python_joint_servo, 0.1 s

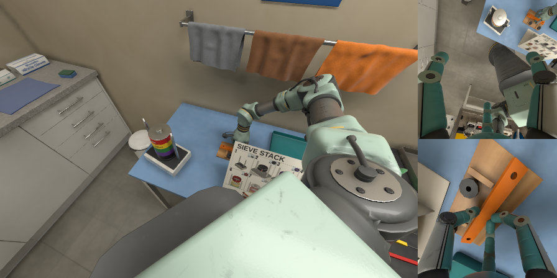R joints 75 60 -121 83 -99 56 -124, 407 -431 826, -9 11 -99, 63 -76 -14, 19, tips 0 -24 147, 7 12 143, -8 12 143. L joints 146 -3 -133 33 -98 162 -133, 478 69 1531, 0 0 -100, 0 -100 0, 142, tips 0 82 147, 71 -41 147, -71 -41 147. Torso joints 503. Base. Head -32 52. Camera 90 -43 1531, 52 -32 -79, -53 -85 0
right.servo_j([1.305, 1.041, -2.108, 1.453, -1.719, 0.973, -2.163])
right.gripper.move(0.019)
right.move_thumb(0.000, -0.024, 0.147)
right.move_index(0.007, 0.012, 0.143)
right.move_middle(-0.008, 0.012, 0.143)
left.servo_j([2.541, -0.052, -2.326, 0.571, -1.716, 2.832, -2.322])
left.gripper.move(0.142)
left.move_thumb(0.000, 0.082, 0.147)
left.move_index(0.071, -0.041, 0.147)
left.move_middle(-0.071, -0.041, 0.147)
torso.move(0.503)
base.move(0.000, 0.000, 0.000)
head.move(-0.558, 0.908)

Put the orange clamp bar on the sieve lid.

right.servo_j([1.325, 1.054, -2.111, 1.477, -1.731, 0.987, -2.156])
right.gripper.move(0.004)
right.move_thumb(0.000, -0.004, 0.139)
right.move_index(0.002, -0.001, 0.137)
right.move_middle(-0.002, 0.000, 0.138)
left.servo_j([2.543, -0.050, -2.323, 0.575, -1.715, 2.829, -2.318])
